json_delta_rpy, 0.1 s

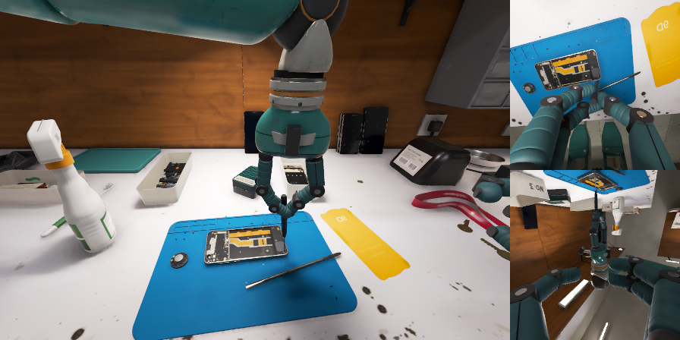R 338 -223 932, 50 87 0, -87 50 -1, 33, tips 0 -26 130, 12 25 131, -12 24 131. L 424 -48 862, 0 1 -100, -17 -99 -1, 0, tips 0 9 145, 12 -7 147, -12 4 143. Base. Head -1 29. Camera 198 -1 1047, 88 -1 -48, -1 -100 0

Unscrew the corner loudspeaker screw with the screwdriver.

{"left": {"position": {"x": -1.2, "y": 0.0, "z": -0.4}, "rotation": {"roll": 0.0, "pitch": 0.0, "yaw": 6.8}}}
